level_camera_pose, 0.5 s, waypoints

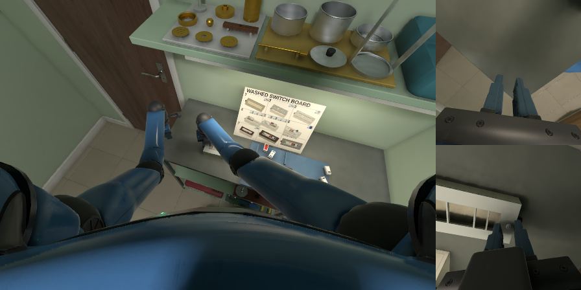R -63 845 458, -1 100 0, -99 -1 -14, 22. L -278 810 494, 0 100 0, 30 0 -95, 20. Base. Camera 1752, 0 88 47, 100 0 0
R484711365499600500401499486022 L431702374500600500530500405020 B500500500

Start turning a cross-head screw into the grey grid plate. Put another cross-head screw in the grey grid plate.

R515707346500600500407500537022 L431702374500600500530500405018
